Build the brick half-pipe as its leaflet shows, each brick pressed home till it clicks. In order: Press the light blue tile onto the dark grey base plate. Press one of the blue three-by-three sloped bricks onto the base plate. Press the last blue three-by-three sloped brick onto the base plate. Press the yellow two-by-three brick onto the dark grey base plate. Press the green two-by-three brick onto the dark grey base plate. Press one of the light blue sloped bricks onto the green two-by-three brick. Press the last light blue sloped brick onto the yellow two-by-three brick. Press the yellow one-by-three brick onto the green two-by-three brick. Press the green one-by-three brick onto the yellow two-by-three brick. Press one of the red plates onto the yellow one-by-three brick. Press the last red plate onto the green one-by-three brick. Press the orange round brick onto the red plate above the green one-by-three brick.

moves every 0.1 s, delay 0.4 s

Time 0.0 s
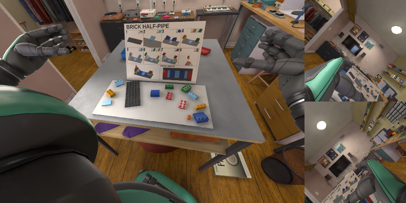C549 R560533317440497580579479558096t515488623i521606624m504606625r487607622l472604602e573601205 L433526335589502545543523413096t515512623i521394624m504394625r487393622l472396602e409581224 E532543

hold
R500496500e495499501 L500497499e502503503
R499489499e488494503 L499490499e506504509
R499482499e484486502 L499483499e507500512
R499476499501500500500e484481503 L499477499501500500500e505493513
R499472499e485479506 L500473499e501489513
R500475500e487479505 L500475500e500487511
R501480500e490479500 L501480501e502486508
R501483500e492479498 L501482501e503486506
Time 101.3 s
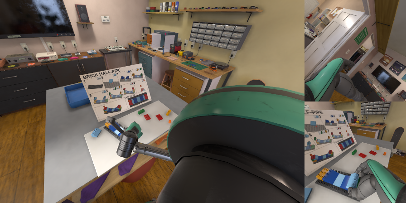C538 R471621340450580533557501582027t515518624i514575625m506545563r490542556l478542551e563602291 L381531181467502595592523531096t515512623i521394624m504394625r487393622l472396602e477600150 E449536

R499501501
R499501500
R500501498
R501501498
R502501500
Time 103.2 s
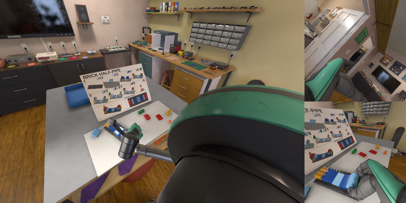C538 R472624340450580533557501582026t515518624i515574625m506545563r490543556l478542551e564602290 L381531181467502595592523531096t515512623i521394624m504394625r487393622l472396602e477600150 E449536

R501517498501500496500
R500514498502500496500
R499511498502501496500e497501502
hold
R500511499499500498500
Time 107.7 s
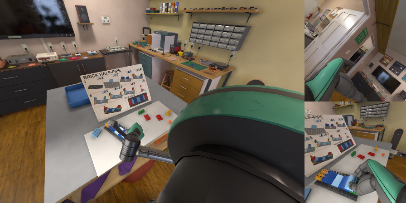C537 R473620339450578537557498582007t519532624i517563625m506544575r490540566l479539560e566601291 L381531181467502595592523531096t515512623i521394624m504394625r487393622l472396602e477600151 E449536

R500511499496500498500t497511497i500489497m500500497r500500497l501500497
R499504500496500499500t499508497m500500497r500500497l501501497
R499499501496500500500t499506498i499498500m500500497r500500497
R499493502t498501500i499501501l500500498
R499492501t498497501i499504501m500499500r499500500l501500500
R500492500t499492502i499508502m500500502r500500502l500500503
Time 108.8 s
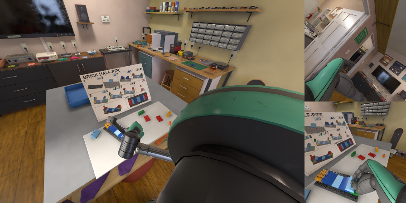C538 R474618338450580534557501582000t516538622i516557623m506543570r490540561l479540555e564602290 L381531181467502595592523531096t515512623i521394624m504394625r487393622l472396602e477600150 E449536

R457503509494489489500m500500501
R455505509494489489500
R454505509495488488500e453494519
R455506509496488488500e454490519
R457507509496489489500
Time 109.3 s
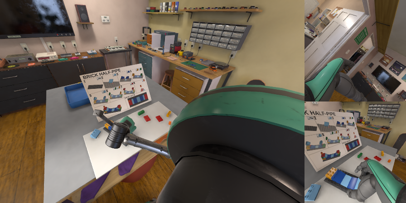C538 R462615340456586524548500588039t515510624i515584625m506544574r490540566l479539559e550604297 L381531181467502595592523531096t515512623i521394624m504394625r487393622l472396602e477600150 E449536

R461508507497490490500
R467508506498491491500
R477509504498494494500
R487509503499497497500
R495506501
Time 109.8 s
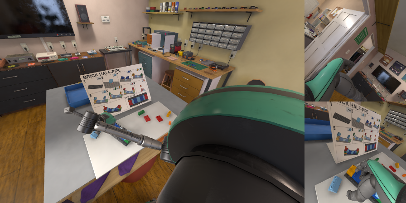C538 R438619344473596508528500596041t515508624i515585625m506544574r490540566l479539560e523601305 L381531181467502595592523531096t515512623i521394624m504394625r487393622l472396602e477600150 E449536

hold
hold
hold
R499505496
R498510493
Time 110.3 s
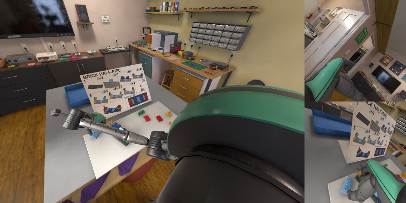C538 R427623346483599503519501598041t515508624i515585625m506544574r490540566l479539560e512597307 L381531181467502595592523531096t515512623i521394624m504394625r487393622l472396602e477600150 E449536

R499513493499499500500
R499513495t500503500i500497500
R500511497t500506500i500496500
R500509499t500503500i500498500
R500506500
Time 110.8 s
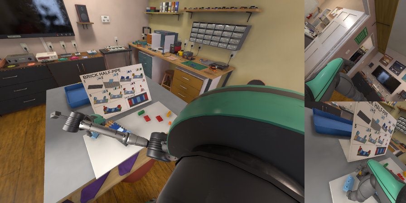C538 R426625344483598503519501598041t515508624i515585625m506544574r490540566l479539560e512598306 L381531181467502595592523531096t515512623i521394624m504394625r487393622l472396602e477600150 E449536

hold
R500500500500500501500
Rt500502500i500497500
Rt500504500i500495500
R500500500i500495500
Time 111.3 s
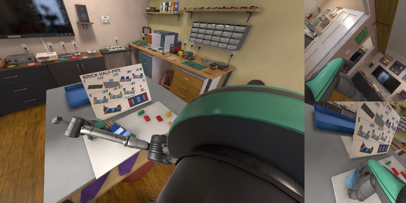C538 R426631342483599502518501598036t515512624i515582625m506544574r490540566l479539560e513599304 L381531181467502595592523531096t515512623i521394624m504394625r487393622l472396602e477600150 E449536

Rt500504500i500495500
Rt500504500i500495500
Ri500498500
Rt501506500i501494499r500500499l500500499
Rt502513498i502486497m500500497r500500497l500500497
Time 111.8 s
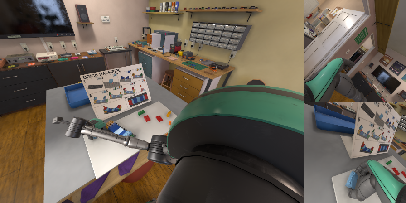C538 R426631342482598502518502598031t515515624i515578625m506544574r490540566l479539560e513599304 L381531181467502595592523531096t515512623i521394624m504394625r487393622l472396602e477600150 E449536

Rt502520496i503480495
Ri502481496m500500497r500500497l501500497
R501499501t501521496i502480496m500500497r500500497l501501498
R502492501500501500500t501520496m500500497l501501498
R505484503500503500500m500500497r500500497l500500498
R512479510500508500500m500500497l500500498e500496508
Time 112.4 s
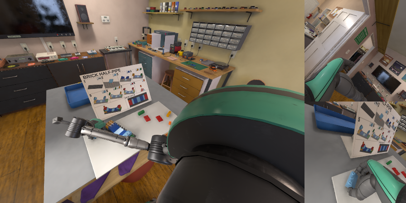C538 R426631342482598502518502598027t515518624i516575625m506544571r491540563l479539557e513599304 L381531181467502595592523531096t515512623i521394624m504394625r487393622l472396602e477600150 E449536

R520479517500513500500m500500497r499500497l500500498
R526481521500516499500
R529483523500518499500m500500497r500501498l500501498
R528489522500517500500
R524496519500515500500
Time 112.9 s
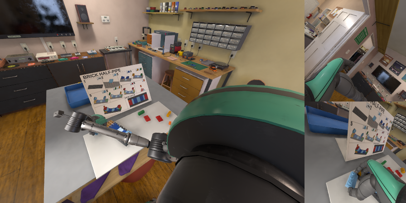C538 R430624346482598503527501596027t515518624i516574625m506544567r491540560l479540554e514598306 L381531181467502595592523531096t515512623i521394624m504394625r487393622l472396602e477600150 E449536

R515505512500510499500m500501499r499501499l500501499
R506511505
R502509501501501500500
Rr500502499
hold
